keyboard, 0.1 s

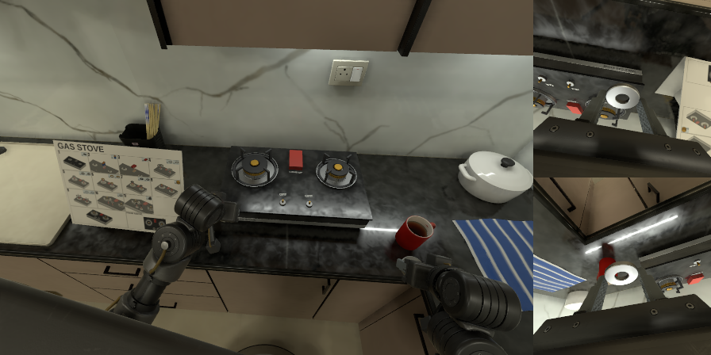R 354 580 215, 14 83 54, -97 0 25, 54. L -117 590 379, 9 86 51, -99 1 16, 54. Base. Camera 772, 0 76 65, 100 0 0

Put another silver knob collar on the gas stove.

R> x5 L> d22 f3 w12 k1 q2 x6
